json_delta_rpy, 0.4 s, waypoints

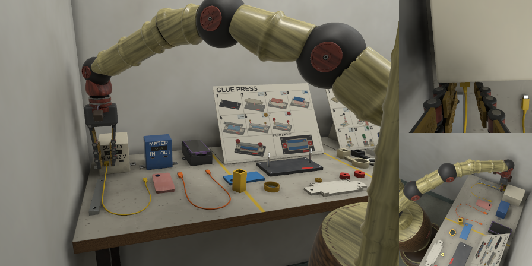R 660 504 903, 2 0 -100, -9 -100 0, 27. Camera -235 524 1235, 90 -34 -28, -35 -94 0

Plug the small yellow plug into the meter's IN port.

{"arm": {"position": {"x": -9.9, "y": -1.9, "z": 13.6}, "rotation": {"roll": -0.1, "pitch": 0.3, "yaw": -0.4}}}
